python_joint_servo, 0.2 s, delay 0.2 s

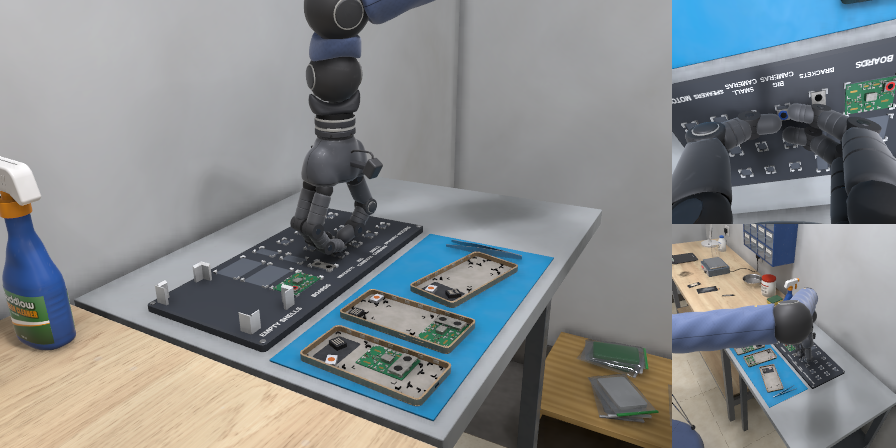R joints 103 25 -118 90 -67 10 69, 850 -126 27, 3 0 -100, 7 100 0, 3, tips 0 -15 158, 15 13 161, -15 9 159. Torso joints 689. Base. Camera 231 508 407, 65 -67 -36, -73 -69 -4
arm.servo_j([1.803, 0.431, -2.060, 1.567, -1.170, 0.175, 1.202])
arm.gripper.move(0.003)
arm.move_thumb(0.000, -0.015, 0.158)
arm.move_index(0.015, 0.013, 0.161)
arm.move_middle(-0.015, 0.009, 0.159)
torso.move(0.689)
base.move(0.000, 0.000, 0.000)

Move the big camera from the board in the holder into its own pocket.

arm.servo_j([1.806, 0.424, -2.092, 1.564, -1.134, 0.183, 1.096])
arm.gripper.move(0.000)
arm.move_thumb(0.000, -0.012, 0.157)
arm.move_index(0.015, 0.010, 0.160)
arm.move_middle(-0.015, 0.010, 0.159)
torso.move(0.690)
